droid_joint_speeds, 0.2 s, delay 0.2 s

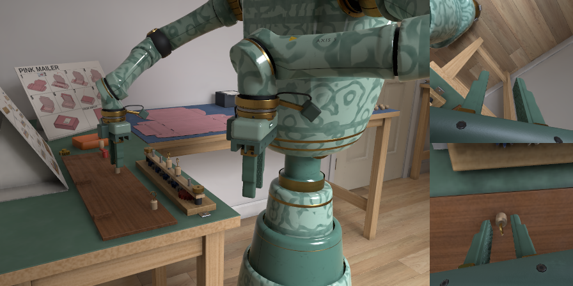R joints 60 47 -86 90 89 -82 -120, 445 -275 41, 0 0 -100, -17 99 0, 26. L joints 55 65 -72 125 98 -101 -139, 349 279 153, 0 -1 -100, 76 65 0, 35. Torso joints 394. Base. Camera 694 790 403, -45 -85 -28, -88 47 1

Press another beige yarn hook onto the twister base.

[0.00, -0.01, 0.00, -0.02, 0.00, 0.00, -0.01, 1.00, 0.00, 0.00, 0.00, 0.00, 0.00, 0.00, 0.00, 0.68, 0.000, 0.000, 0.000, 0.00]
